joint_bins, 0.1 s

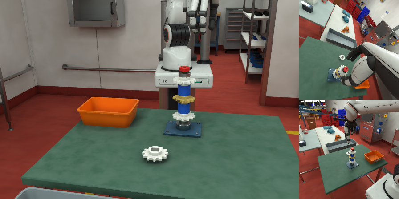R joints -24 -12 108 -52 74 40, 535 113 396, 0 0 -100, 89 -46 0, 80, tips 22 15 177, 34 114 178, 9 119 178, -14 57 94, -30 55 85. Torso joints 577. Base. Camera 1603 39 517, -93 -11 -35, -11 99 -2

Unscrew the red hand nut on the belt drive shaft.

128 132 128 121 133 141 115 128 131 128 128 125 128 128 125 128 128 128 128 128 128 128 128 128 128 128
